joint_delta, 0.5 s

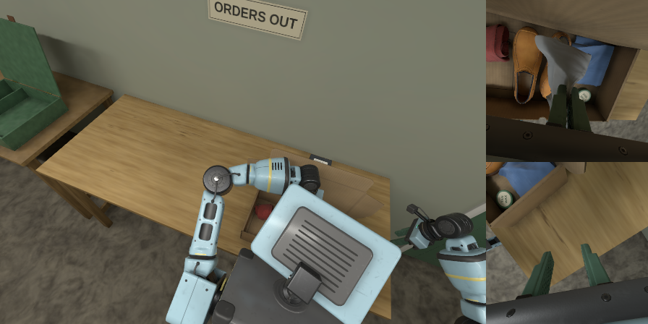R joints 137 65 -78 96 110 -102 -30, 501 -361 225, 6 25 -97, 92 -39 -5, 40. L joints 148 17 -94 90 115 -81 73, 500 -9 215, 4 -21 -98, -1 -98 21, 4. Torso joints 319. Base. Camera -15 126 1071, 58 17 -79, 35 -93 6

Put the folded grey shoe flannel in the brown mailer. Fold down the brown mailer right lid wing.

R498504503497498500483500 L498496501497498502501499 B500500500
